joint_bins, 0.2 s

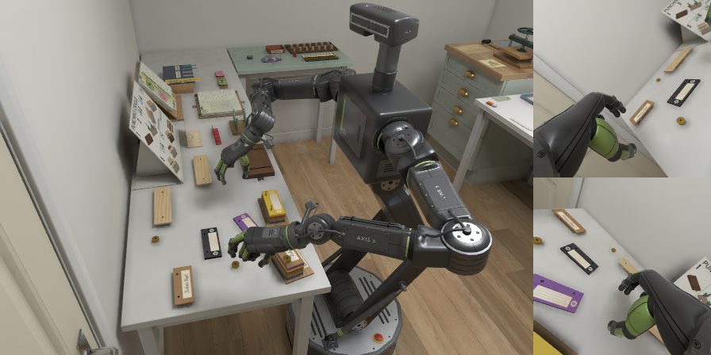R joints 71 40 -79 122 40 -84 71, 462 -91 128, 4 0 -100, 99 16 4, 60, tips 15 9 124, 23 84 125, 6 84 125, -10 40 66, -22 39 59. L joints 58 84 -70 121 49 -26 35, 487 300 163, 37 -13 -92, -85 36 -39, 60, tips 15 -9 124, 24 -84 125, 6 -84 125, -10 -40 66, -21 -39 60. Torso joints 463. Base. Camera 602 979 927, -19 -78 -60, -97 23 1

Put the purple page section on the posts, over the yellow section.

130 104 122 119 129 125 128 158 128 128 128 128 128 128 128 128 128 128 128 128 128 128 128 109 130 137 136 37 110 223 161 128 128 128 128 128 128 128 128 128 128 128 128 128 128 128 129 128 128 128
